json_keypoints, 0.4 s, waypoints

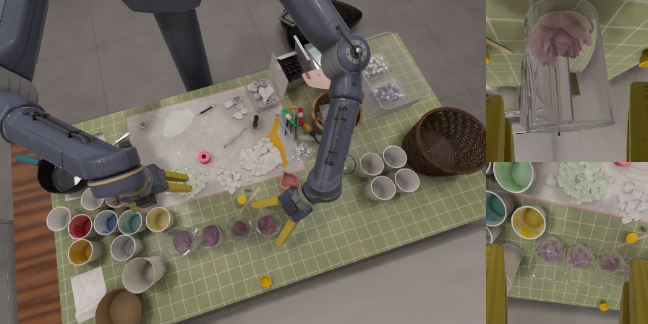R 675 0 282, 0 0 -100, -30 95 0, 110. L 758 279 95, 39 -68 -62, 87 50 0, 110. Camera 795 225 931, -29 -1 -96, 5 100 -3
{"right": {"points": [674.9, -0.2, 401.5, 694.7, -62.1, 281.5, 655.2, 61.8, 281.5]}, "left": {"points": [710.8, 360.6, 169.1, 814.0, 311.2, 94.7, 701.2, 246.4, 95.0]}}

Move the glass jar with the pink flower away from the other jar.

{"right": {"points": [674.9, -0.1, 401.5, 694.7, -62.0, 281.5, 655.1, 62.0, 281.5]}, "left": {"points": [710.7, 360.8, 169.3, 795.5, 300.8, 95.0, 719.4, 257.1, 95.2]}}
